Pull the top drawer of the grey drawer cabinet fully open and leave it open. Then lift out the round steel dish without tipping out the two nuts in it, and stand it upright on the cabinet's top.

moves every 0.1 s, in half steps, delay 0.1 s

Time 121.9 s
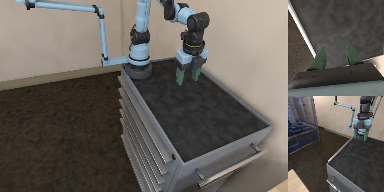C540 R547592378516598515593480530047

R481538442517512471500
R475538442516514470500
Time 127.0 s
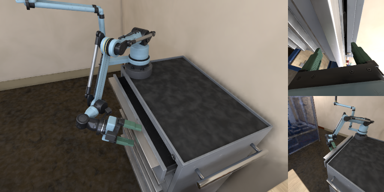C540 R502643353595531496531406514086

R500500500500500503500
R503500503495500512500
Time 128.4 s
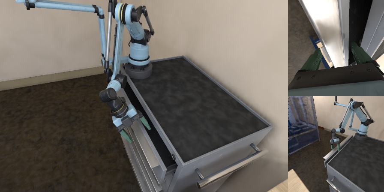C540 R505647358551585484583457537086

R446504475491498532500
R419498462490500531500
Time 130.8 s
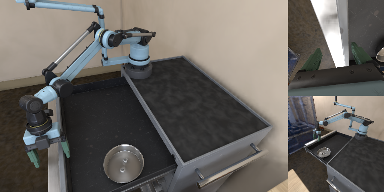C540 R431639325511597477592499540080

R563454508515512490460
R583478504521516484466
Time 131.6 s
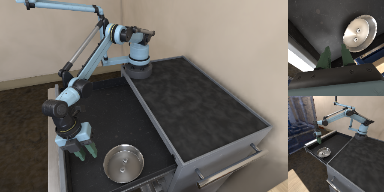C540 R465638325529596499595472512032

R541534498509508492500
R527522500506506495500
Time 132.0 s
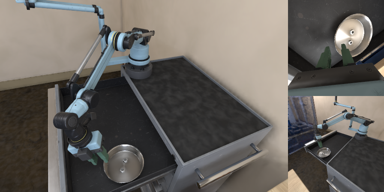C540 R472643325532595502594468506032

R500500500
hold
R500502500
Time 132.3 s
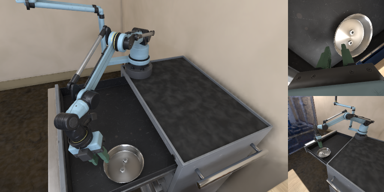C540 R472643325532595502594468506032

R503514500
R507528502
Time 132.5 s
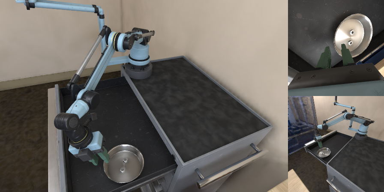C540 R472644325532595502594468506032

R513538502
R514542504500500500482
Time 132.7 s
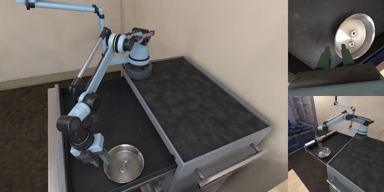C540 R473648326532595502594468506032

R511534504
R508524503
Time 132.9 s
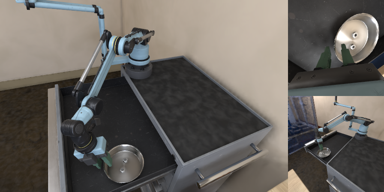C540 R474652326532595502594468506032

hold
hold
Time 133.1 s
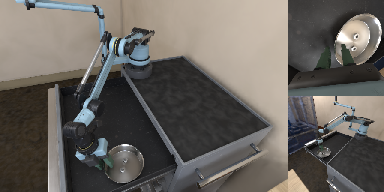C540 R475654326532595502594468506025

R500500500
R500500500500500500486
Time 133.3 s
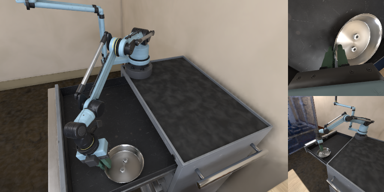C540 R475654326532595502594468506014

hold
hold
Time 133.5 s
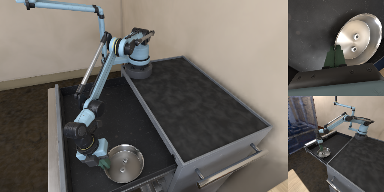C540 R475654326532595502594467506006

hold
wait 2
R500490500
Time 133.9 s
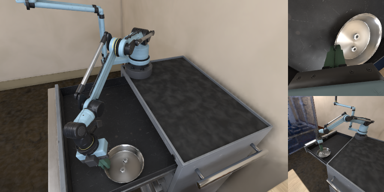C540 R475654326533594502594467506006

R500476500
R502456499
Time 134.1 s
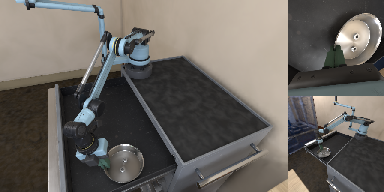C540 R475652326532595502595468506006

R501436502500500497500
R510422505
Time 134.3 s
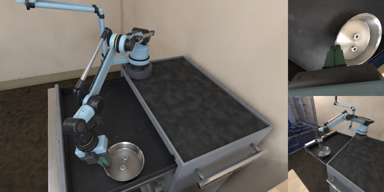C540 R475645326532595502595468506006

R518414511
R536414519
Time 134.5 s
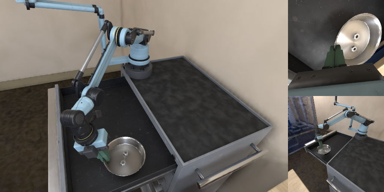C540 R477637327532595502594468506006

R548420527
R551432527
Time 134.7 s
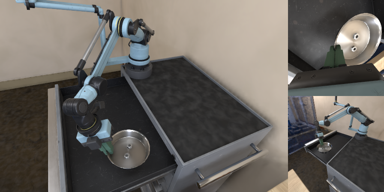C540 R482628330532595502595468506006

R545444524
R533458519
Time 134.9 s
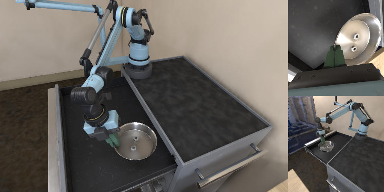C540 R486622333532595502595468506006

R522472513
hold
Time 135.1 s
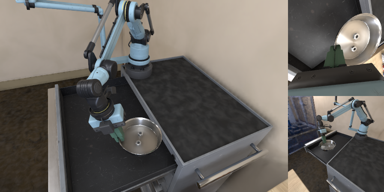C540 R489619334532595502595468506006

hold
R500498500
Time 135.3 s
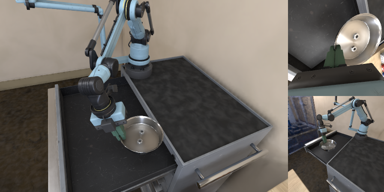C540 R489619334532595502594468506006

hold
R503498500
R514498507
R527498516
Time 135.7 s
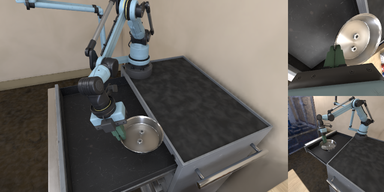C540 R490619335532595502594468506006

R549500529
R568500538500500497500
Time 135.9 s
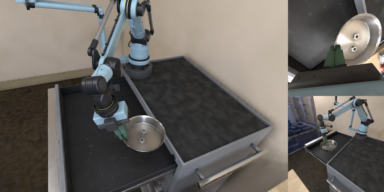C540 R493619337532595502595468506006

R584498546
R593498551
